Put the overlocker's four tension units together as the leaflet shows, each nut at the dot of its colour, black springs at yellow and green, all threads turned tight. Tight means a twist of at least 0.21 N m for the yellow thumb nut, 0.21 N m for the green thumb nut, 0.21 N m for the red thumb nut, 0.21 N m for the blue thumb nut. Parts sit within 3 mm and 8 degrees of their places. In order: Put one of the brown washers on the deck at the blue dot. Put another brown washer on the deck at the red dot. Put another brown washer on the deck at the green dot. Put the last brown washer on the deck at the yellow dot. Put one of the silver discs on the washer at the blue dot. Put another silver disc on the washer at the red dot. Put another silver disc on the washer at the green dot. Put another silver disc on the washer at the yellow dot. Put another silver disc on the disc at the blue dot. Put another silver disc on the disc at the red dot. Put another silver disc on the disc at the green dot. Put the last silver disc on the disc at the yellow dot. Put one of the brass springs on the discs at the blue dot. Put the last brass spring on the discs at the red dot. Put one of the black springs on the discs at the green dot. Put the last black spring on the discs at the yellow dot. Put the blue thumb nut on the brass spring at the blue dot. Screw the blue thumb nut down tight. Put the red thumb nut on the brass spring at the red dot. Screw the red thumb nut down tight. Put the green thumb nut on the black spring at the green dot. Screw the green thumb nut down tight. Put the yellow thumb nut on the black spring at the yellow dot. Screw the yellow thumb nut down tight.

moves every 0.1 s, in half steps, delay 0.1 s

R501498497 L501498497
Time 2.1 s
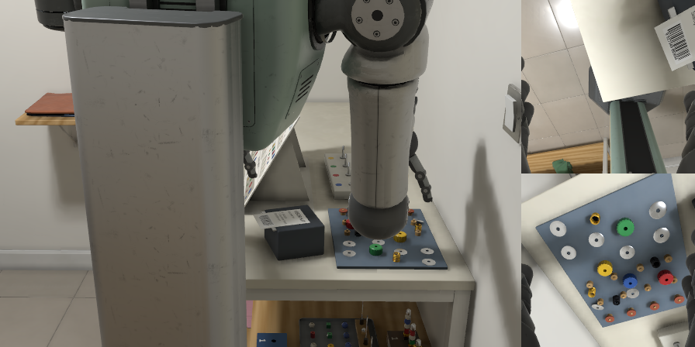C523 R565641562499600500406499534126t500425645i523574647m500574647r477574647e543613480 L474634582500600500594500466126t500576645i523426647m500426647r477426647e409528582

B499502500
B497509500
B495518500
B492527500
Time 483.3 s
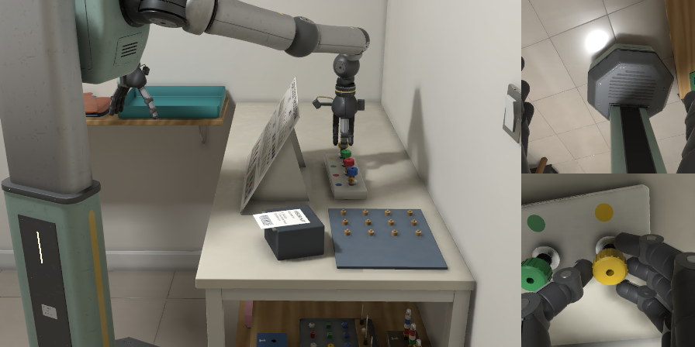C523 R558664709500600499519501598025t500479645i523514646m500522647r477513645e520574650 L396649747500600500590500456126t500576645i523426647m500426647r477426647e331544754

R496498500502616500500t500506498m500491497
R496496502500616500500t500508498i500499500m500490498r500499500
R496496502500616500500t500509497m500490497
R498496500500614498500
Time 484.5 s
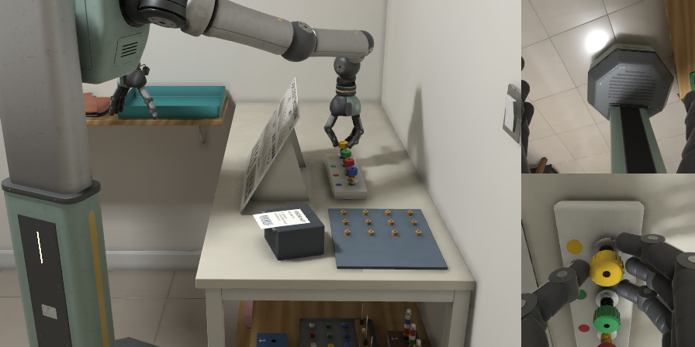C523 R558664710500600500599500515029t500475646i523515646m500522647r477514645e518577651 L396649747500600500590500456126t500576645i523426647m500426647r477426647e331544754

R498496496500384500500t500495500i500509501m500506500r500510501
R498496496500380500500t500495499i500509501m500504500r500510501
R496498498500384500500i500507501m500501500r500508501
R494498498498382500500t500499499i500504500
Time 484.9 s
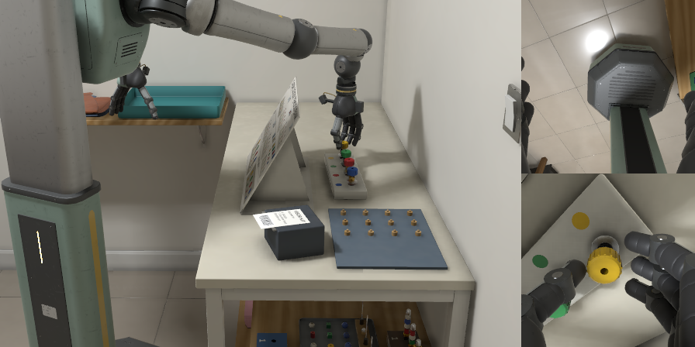C523 R559664710500600500553500585038t500471645i523523646m500527647r477523646e519576651 L396649747500600500590500456126t500576645i523426647m500426647r477426647e331544754

R496496498500382500500t500501500m500499499r500503500
R496496498500384500500
R496498496500382500500i500501500r500501500e502482510
R494498498500382500500
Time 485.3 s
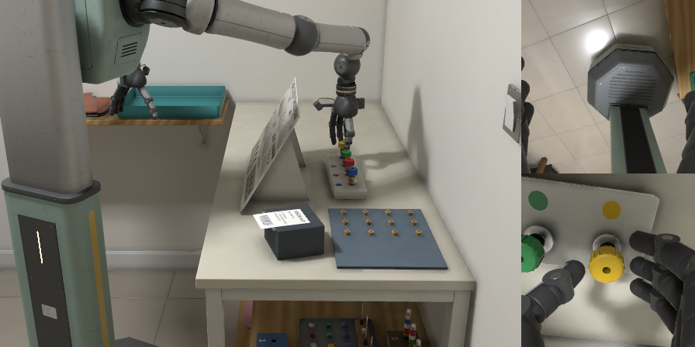C523 R559664710500600500469500595037t500471645i523526646m500526646r477526646e520573651 L396649747500600500590500456126t500576645i523426647m500426647r477426647e331544754

R496496496500384500500
R496496496500384500500
R496498498500384500500
R496498498500382500500
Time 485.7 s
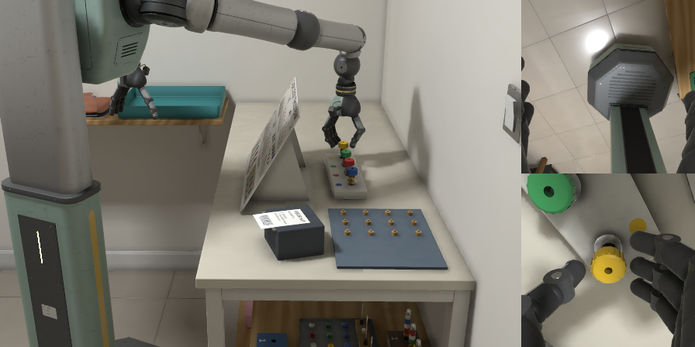C523 R559664710500600500407500537037t500471645i523526646m500526646r477526646e521570651 L396649747500600500590500456126t500576645i523426647m500426647r477426647e331544754

R496498498500382500500
R496496496500384500500
R496496496500384500500
R496496498500384500500
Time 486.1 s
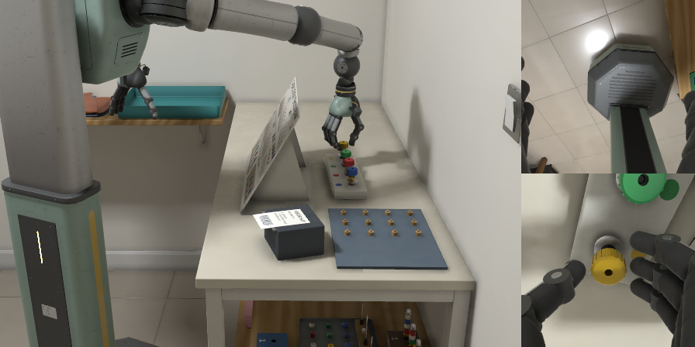C523 R558664710500600499407500462037t500471645i523526646m500526646r477526646e522567651 L396649747500600500590500456126t500576645i523426647m500426647r477426647e331544754

R496498498500384500500
R496498498500384500500
R498498498502384500500
R498498498500384500500t500502500i500499500m500499500r500499500
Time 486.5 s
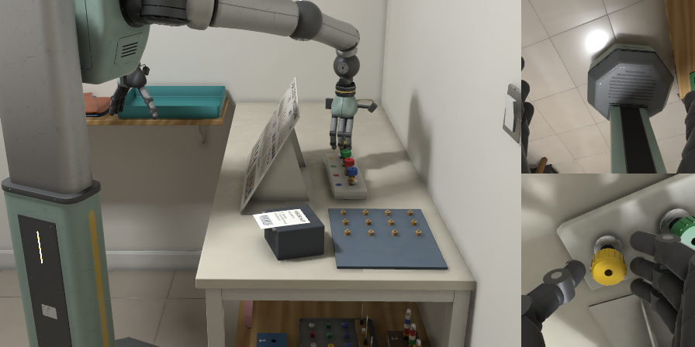C523 R559664710500600499481499402037t500471645i523526646m500526646r477526646e522564651 L396649747500600500590500456126t500576645i523426647m500426647r477426647e331544754

R496498498500384500500
R496496498500382500500t500506499i500498500m500498500r500497500
R496496498500386500500t500501500i500501500m500501500r500501500
R496498498500392500500t500503499i500499500m500499500r500499500
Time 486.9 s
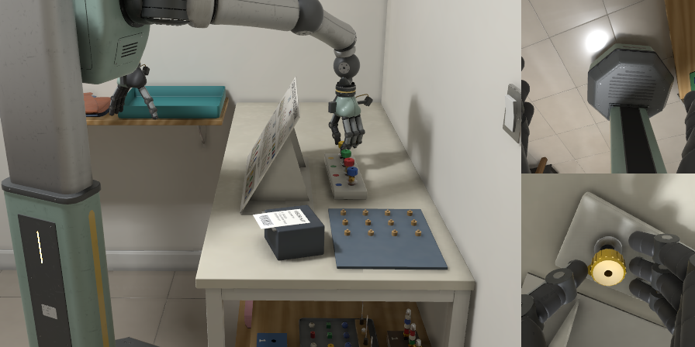C523 R559664710500600499563499422033t500474645i523525646m500525646r477525646e523561652 L396649747500600500590500456126t500576645i523426647m500426647r477426647e331544754

R496498498500430500500t500501500r500499500
R498498498500472500500t500504500i500496500m500496500r500496500
Ri500496500m500496500r500496500
Rt500504500i500496500m500496500r500496500
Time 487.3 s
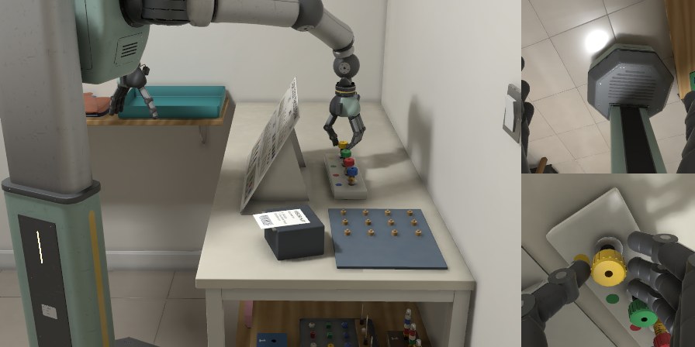C523 R559664710500600499589499455031t500476644i523524646m500524646r477524646e523558653 L396649747500600500590500456126t500576645i523426647m500426647r477426647e331544754

R496496496500500500500t500499500i500496500m500496500r500496500
Ri500496500m500501500r500496500
Rt500503499i500501500m500499500r500500499
R498498498500508500500t500507498i500500499m500497499r500499499
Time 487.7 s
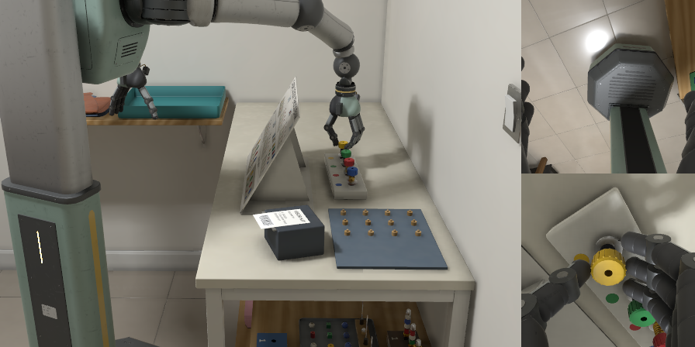C523 R559664710500600499589500455028t500476645i523519646m500522647r477519646e523558653 L396649747500600500590500456126t500576645i523426647m500426647r477426647e331544754

R496498500500550500500t500510497i500498499m500495499r500498499
R496498500500594500500
R498498498500614500500
R498498498500616498500m500493498
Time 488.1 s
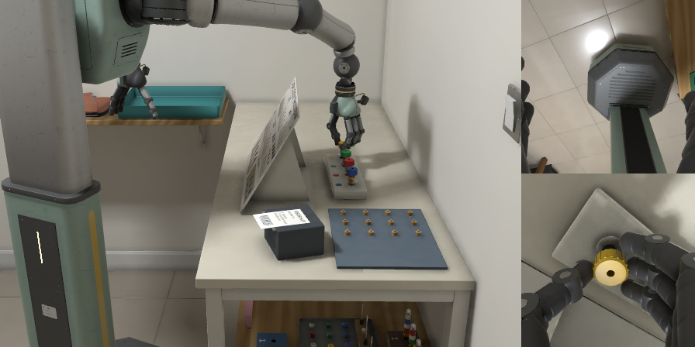C523 R558664710500600499560500420025t500480644i523518645m500523647r477517645e523560653 L396649747500600500590500456126t500576645i523426647m500426647r477426647e331544754

R498498498500618498500
R498498498500618500500t500506498
R498498496500616500500
R498496498500616498500
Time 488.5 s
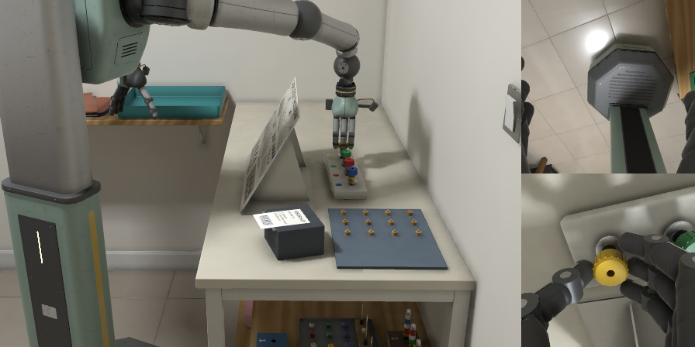C523 R559664710500600499476499403025t500480644i523517645m500523647r477517645e522564652 L396649747500600500590500456126t500576645i523426647m500426647r477426647e331544754

R498496496500618498500
R498496496500616500500
R498496498502618500500
R496498498500620498500
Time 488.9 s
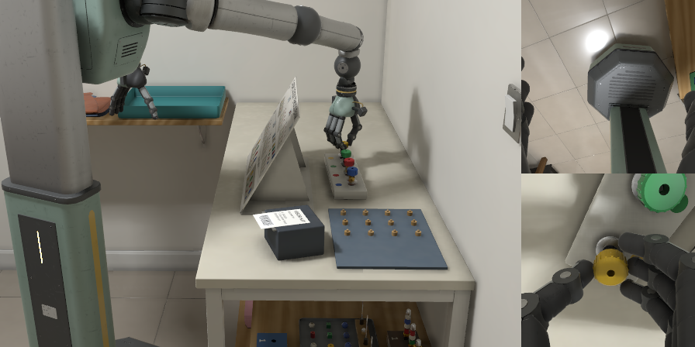C523 R559664710500600499410499456025t500480644i523517645m500523647r477517645e522567652 L396649747500600500590500456126t500576645i523426647m500426647r477426647e331544754

R496496498500618498500
R496496498500616500500
R496496498502618500500
R496496498502618500500
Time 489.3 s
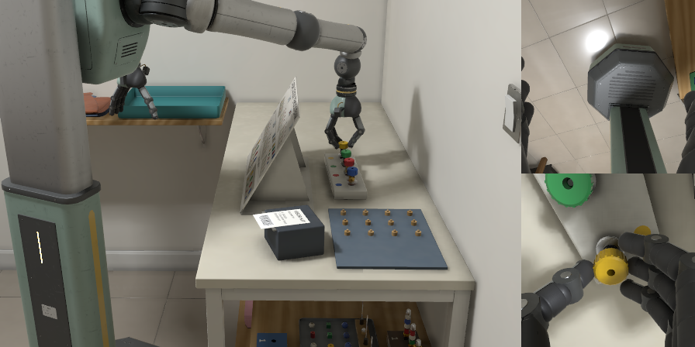C523 R559664710500600499405500531025t500480644i523517645m500523647r477517645e521570651 L396649747500600500590500456126t500576645i523426647m500426647r477426647e331544754

R496496500500618500500
R496496500500618500500
R496494500500616498500
R496496500500618498500
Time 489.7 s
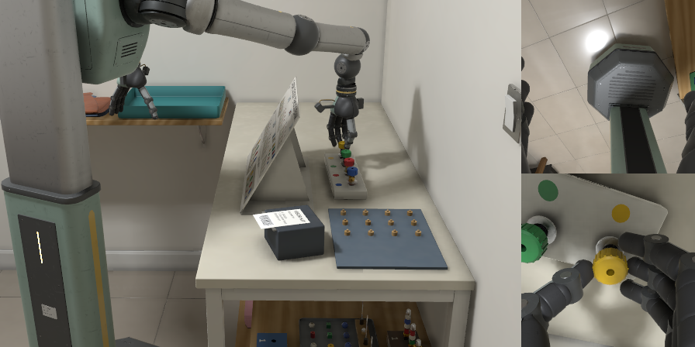C523 R559664709499600500474500597025t500480644i523517645m500523647r477517645e520573651 L396649747500600500590500456126t500576645i523426647m500426647r477426647e331544754

R498496502500618498500
R498494502502618500500
R498494500502618500500
R498496500500618498500t500508498
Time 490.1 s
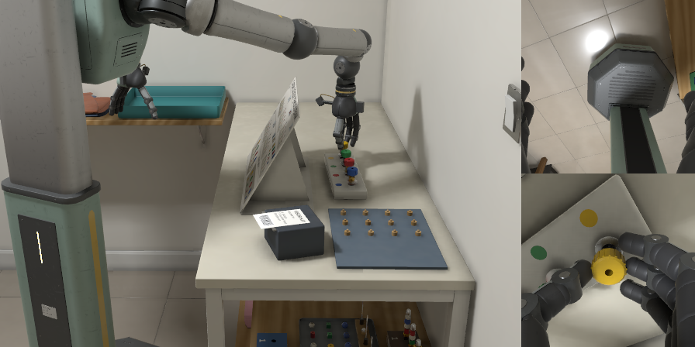C523 R558664709499600500558501582025t500479644i523517645m500522646r477517645e519576651 L396649747500600500590500456126t500576645i523426647m500426647r477426647e331544754

R498496502500618498500
R500494502502614498500
R500494500502592500500
R500496500500564500500t500507498m500496499
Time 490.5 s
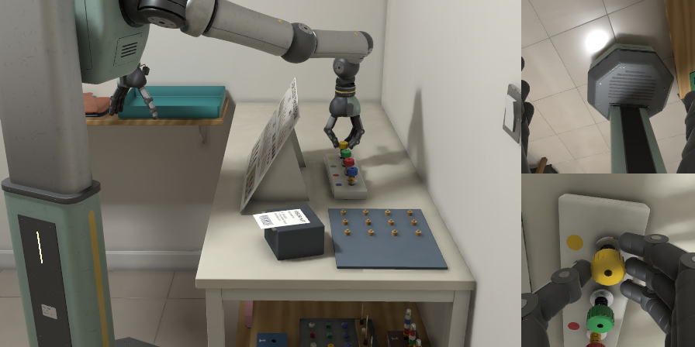C523 R558664710500600500599500511025t500478645i523517645m500521646r477517645e519578650 L396649747500600500590500456126t500576645i523426647m500426647r477426647e331544754

R498496500500532498500t500502499m500499500
R500494500500504498500t500499500m500501500
R500496500500476500500i500501500r500501500
R500496500500452500500t500499500i500502500m500501500r500502500
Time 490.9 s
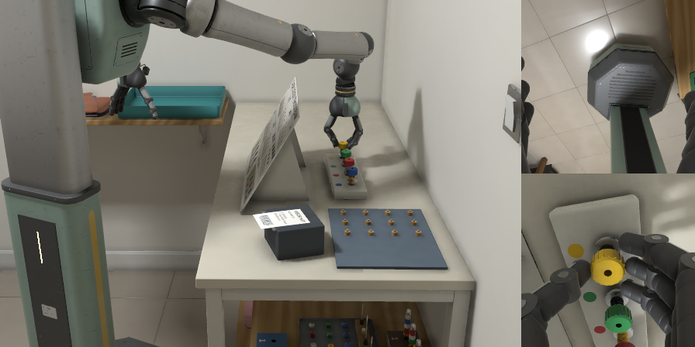C523 R558664710500600499600500494027t500477645i523517645m500522647r477517645e518579651 L396649747500600500590500456126t500576645i523426647m500426647r477426647e331544754

R500496498500420500500m500502500
R498496496500394500500t500498500i500504500m500504500r500504500e502484506
R498496496500386500500t500496499i500504500m500504500r500504500
R498496498500384500500i500504500r500504500
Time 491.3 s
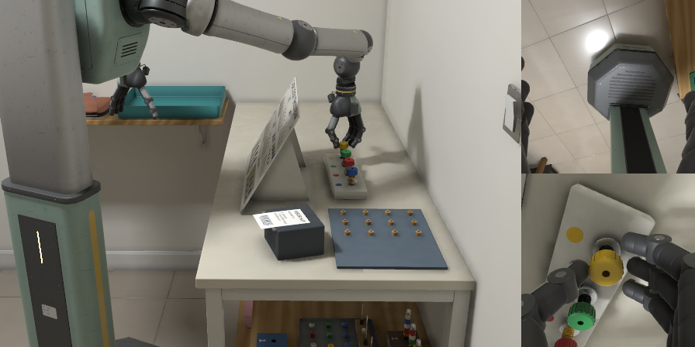C523 R559664710500600499583500555032t500474645i523520645m500524647r477520645e519576651 L396649747500600500590500456126t500576645i523426647m500426647r477426647e331544754

R496498498500384500500t500497499m500501500
R496498498500384500500t500499500i500502500r500502500
R496498496500382500500i500502501r500503501
R496496498500382500500i500503501r500503501
